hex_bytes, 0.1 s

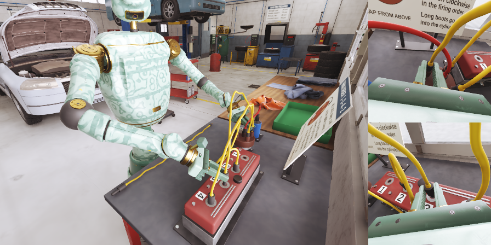R 124 429 436, 86 49 -14, -15 -2 -99, 20. L 334 440 778, 53 46 -71, -80 -1 -60, 15. Base. Camera 588, -1 46 89, 100 2 0

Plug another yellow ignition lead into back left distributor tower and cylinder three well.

800800800800800800FFF800800800800800800FF6800800800
